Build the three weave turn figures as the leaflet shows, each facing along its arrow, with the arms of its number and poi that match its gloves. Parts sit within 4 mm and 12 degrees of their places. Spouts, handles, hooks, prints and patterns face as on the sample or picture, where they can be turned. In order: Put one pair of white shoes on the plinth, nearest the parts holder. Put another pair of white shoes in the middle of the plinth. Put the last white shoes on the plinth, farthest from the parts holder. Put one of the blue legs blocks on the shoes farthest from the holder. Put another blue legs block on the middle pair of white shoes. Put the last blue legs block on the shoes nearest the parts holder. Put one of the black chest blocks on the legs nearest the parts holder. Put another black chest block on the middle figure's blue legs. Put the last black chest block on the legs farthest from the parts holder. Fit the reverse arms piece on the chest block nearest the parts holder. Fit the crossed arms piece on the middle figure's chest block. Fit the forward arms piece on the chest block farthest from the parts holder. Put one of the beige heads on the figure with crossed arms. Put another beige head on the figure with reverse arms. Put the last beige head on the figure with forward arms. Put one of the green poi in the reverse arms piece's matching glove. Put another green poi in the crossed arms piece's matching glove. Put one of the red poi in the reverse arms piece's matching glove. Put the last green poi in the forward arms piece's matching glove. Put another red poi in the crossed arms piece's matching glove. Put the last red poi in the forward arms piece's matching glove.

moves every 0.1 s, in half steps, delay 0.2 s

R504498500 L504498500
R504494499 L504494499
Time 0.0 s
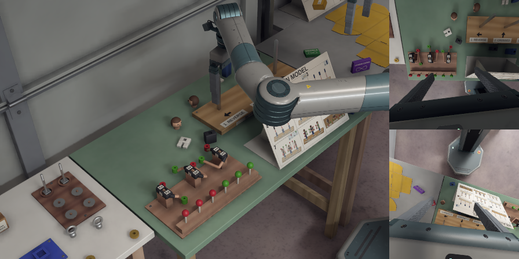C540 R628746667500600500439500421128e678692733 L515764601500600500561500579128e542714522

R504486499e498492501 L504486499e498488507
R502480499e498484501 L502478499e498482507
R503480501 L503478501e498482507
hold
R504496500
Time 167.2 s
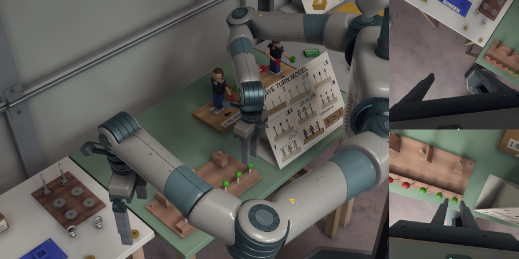C540 R531816577500600500561500579036e532737661 L453749460500600500517500599128e520704411

hold
hold
hold
R504512501
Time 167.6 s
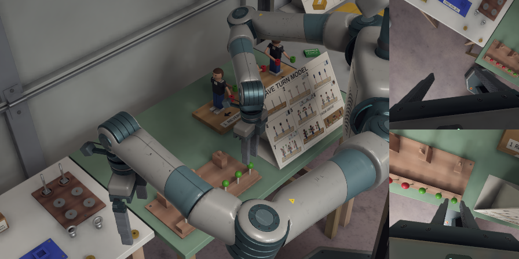C540 R531816578500600500561500579036e533737662 L454749460500600500517500599128e520704411

R506528502
R506542502501500498500e504526498
R504546501e504528498
R503538500e502522497
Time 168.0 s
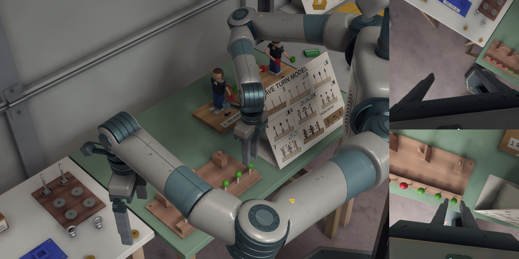C540 R531819578500600500561500579036e533739662 L454750460500600500517500599128e520704412

R503530500e502518497
Re501508498
hold
R503502502
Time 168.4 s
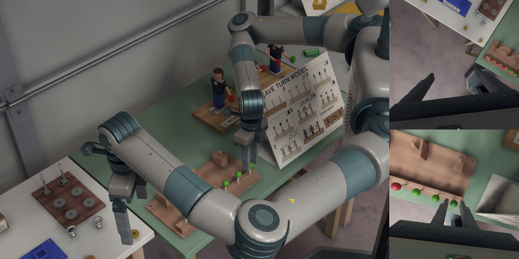C540 R531825578501600501561499579036e533742661 L453749460500600500517500599128e520704412

R503500502500500500476
hold
hold
hold
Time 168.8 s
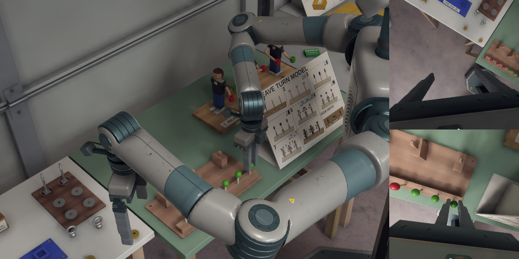C540 R531826578500600501561499579020e533743661 L453750460500600500517500599128e520704411

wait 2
R502496501
R502490501
R502476501
R502456501
R502432501
R502412504e491440508
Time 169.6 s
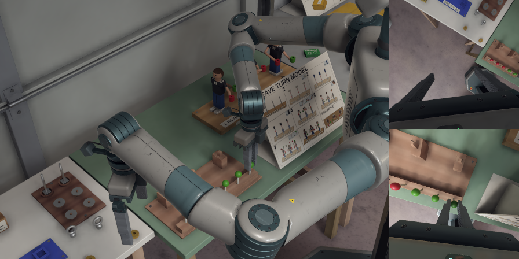C540 R531824578501600501561499579020e533741661 L453750460500600500517500599128e520704411

R498396516498498499500e500424523
R488388534498496499500e513414538
R475384567498490499500e539408564
R463386598500484500500e564410590
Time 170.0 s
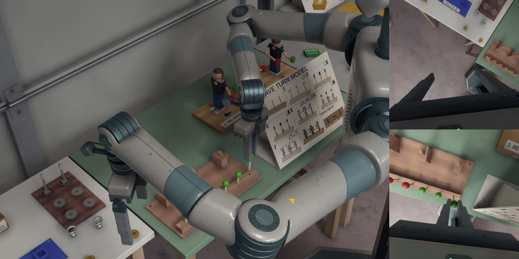C540 R531811579500600500560500580020e533731664 L453750460500600500517500599128e520704411

R454396632500478500500e592420609
R451412655498474499500e615438615
R452434669498472499500e628458615
R459456677498472499500e634476602 Le492504507
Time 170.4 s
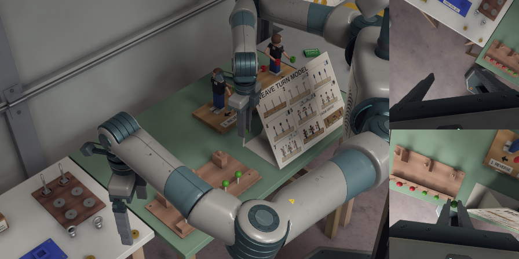C540 R525793594501600500553500585020e545718679 L453749460500600500517500599128e520704411

R472476680500470500500e631488589
R485490682500470500500e634500582
R501496682500470500500e635506572
R512498684500470500500e633506560
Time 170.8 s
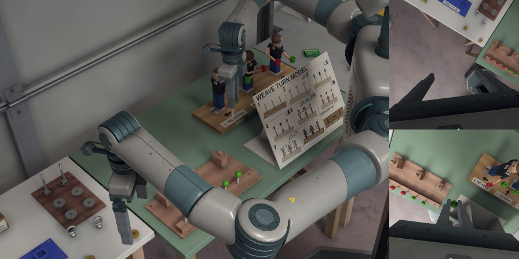C540 R518787621502600498540501592020e566715695 L454750460500600500517500599128e520705412

R525504681500470500500e633504552
R532508671500472500500
R532508649500476500500
R529508621503480500500
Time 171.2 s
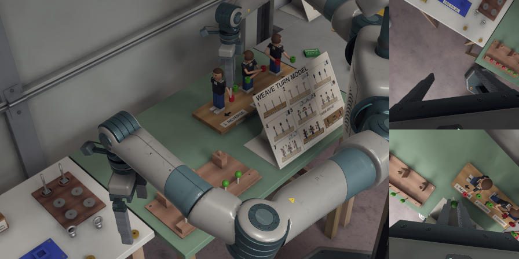C540 R520787650502600498525502597020e588716704 L454750460500600500517500599128e520704412

R522510581503486500500
R515508548
R508506522
R504502508
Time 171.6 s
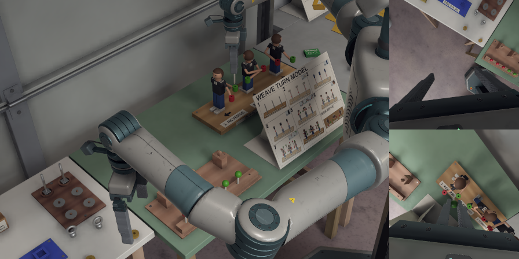C540 R524789668502600498515502599020e599717707 L454749460500600500517500599128e520704412

hold
hold
hold
hold
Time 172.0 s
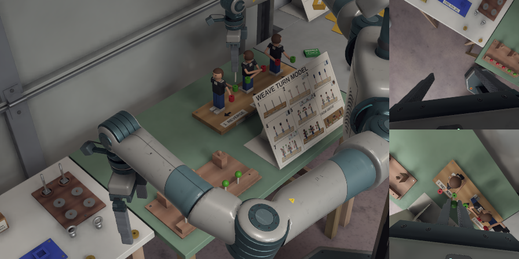C540 R524789670503600498514501599020e600717707 L454749460500600500517500599128e520704412

hold
R502498497
hold
hold
R502498497
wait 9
R502498501
hold
R500496503
R500496500501500498500
hold
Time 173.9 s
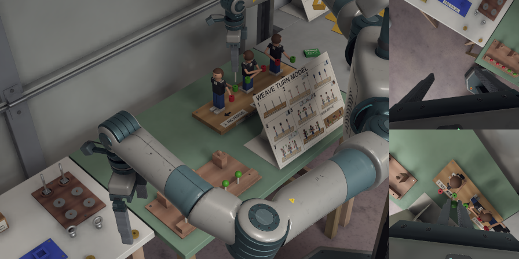C540 R524789670503600498514501599020e600717707 L454749460500600500517500599128e520704412

R501498498
hold
hold
hold
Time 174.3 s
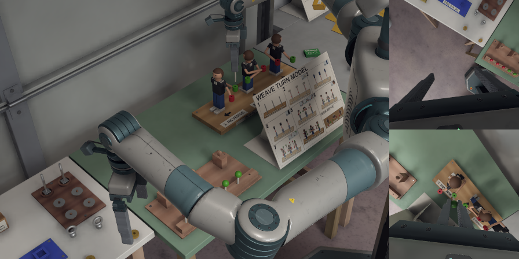C540 R524789670503600499514501599020e599717707 L454749460500600500517500599128e520704412

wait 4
R500508500504500501500
R500518500509500502500
R501528498510500503500
R503530500
R503524500504500501500
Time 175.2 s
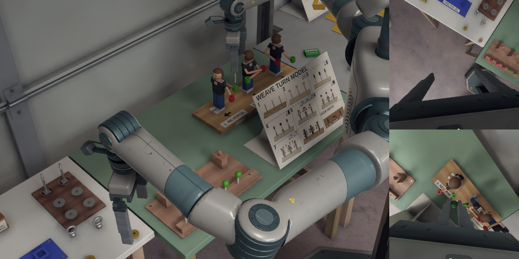C540 R524791670503600502514497599020e598717707 L454749460500600500517500599128e520704412

R503520500
R501516498
R502516497
R501518496
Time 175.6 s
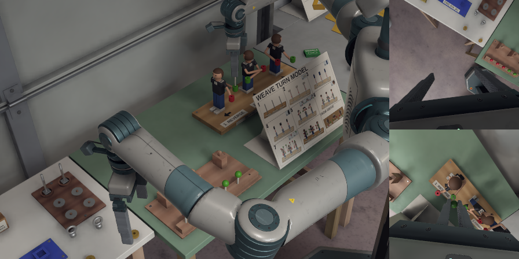C540 R524795670502600504514496599020e598718707 L454749460500600500517500599128e520704412

R502520494
R502518494
R502514497
hold
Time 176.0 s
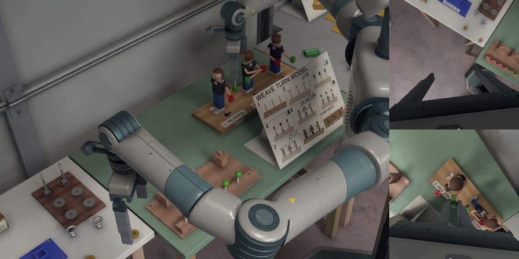C540 R524798669502600504514495599020e597720706 L454749460500600500517500599128e520704412

hold
hold
hold
R501498498500500500513
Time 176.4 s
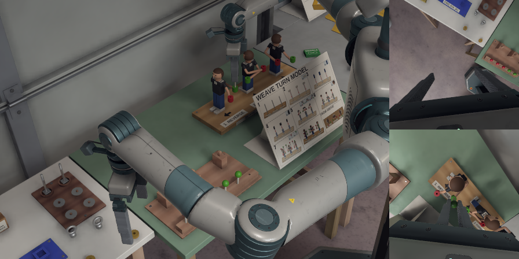C540 R524800669502600504514496599020e597720706 L454749460500600500517500599128e520704412

hold
hold
hold
hold
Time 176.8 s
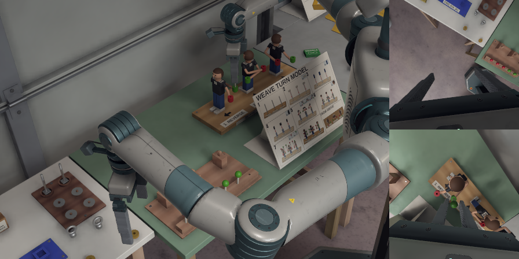C540 R524800669502600504514496599033e597720706 L454749460500600500517500599128e520704412

hold
hold
hold
R503488500
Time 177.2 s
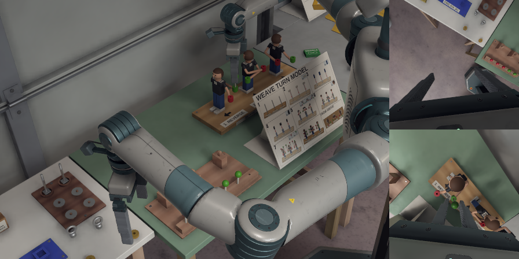C540 R524800669503600504514496599033e597720706 L454749460500600500517500599128e520704412

R503478500
R503456500
R504442495e496480502
R502446484500502500500e490482497
R501460467500504500500e477486494
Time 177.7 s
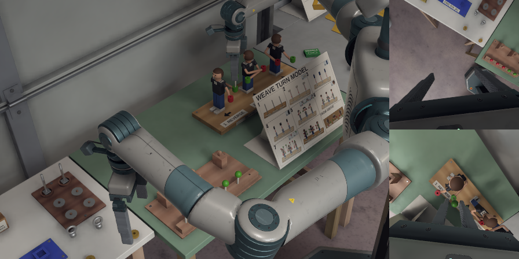C540 R524796669502600504514496599033e597719706 L454749460500600500517500599128e520704412

R500480436500508500500e459494490
R498490403500514500500e438494484
R498496371499518502500e415498475
R498498348499522502503e398496467
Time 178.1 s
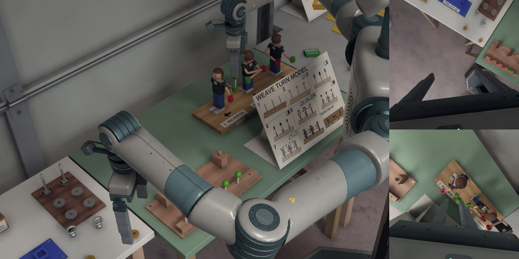C540 R524790661502600504517496598033e593717705 L454749460500600500517500599128e520704412

R498500335497524500500
R498502329496524502500
R498508327496526502500
R499518325496526502500e359516421
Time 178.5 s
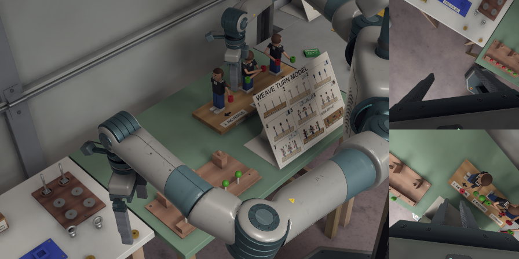C540 R523790640502600504528496596036e581716702 L454749460500600500517500599128e520704412

R499532325496526502500e356520408
R498546327496526502500
R499558328496526502500
R499564328498526503500
